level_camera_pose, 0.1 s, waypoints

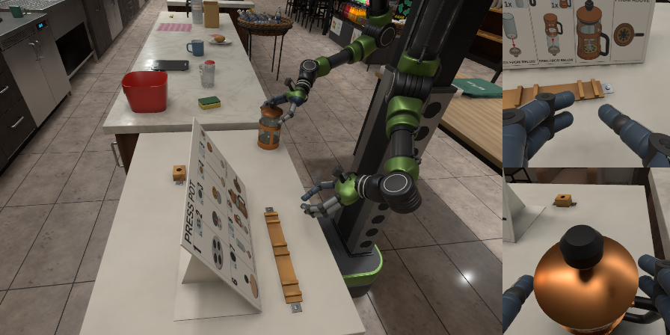R 108 507 978, -76 55 -35, -41 0 91, 103, tips 0 -61 145, 12 60 147, -12 60 147. L 185 550 552, -82 57 7, 9 0 100, 24, tips 0 21 146, 12 -20 147, -12 -20 146. Base. Camera 642, 3 62 79, 100 -5 0
R527627494424555465459500591103t500500500i500500500m500500500 L546637388418557507509500600024t500500500i500500500m500500500 B500500500

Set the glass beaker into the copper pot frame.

R528627495424555465459500591104i500501500 L546638388418557507509500600024 B500500499
